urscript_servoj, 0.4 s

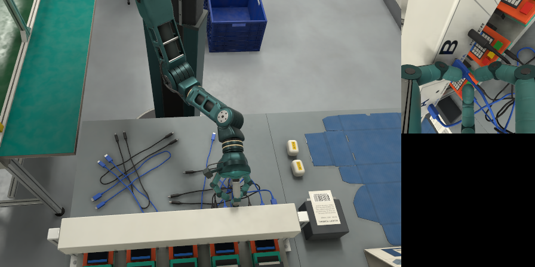R joints -58 21 88 130 44 48, 482 437 170, 57 27 -78, -70 -33 -63, 20, tips 0 -18 136, 16 9 136, -16 9 136. Torso joints 705. Base. Camera 838 427 1086, -50 -15 -85, -35 94 4
servoj([-1.0111, 0.3692, 1.5273, 2.2663, 0.7662, 0.8347])
rq_move(220)
set_thumb([0.000, -0.018, 0.136])
set_index([0.016, 0.009, 0.136])
set_middle([-0.016, 0.009, 0.136])
set_torso([0.705])
set_base([0.000, 0.000, 0.0000])

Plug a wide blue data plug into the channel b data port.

rq_move(242)
set_thumb([0.000, -0.015, 0.137])
set_index([0.009, 0.005, 0.137])
set_middle([-0.009, 0.005, 0.137])
set_base([0.000, 0.000, 0.0001])
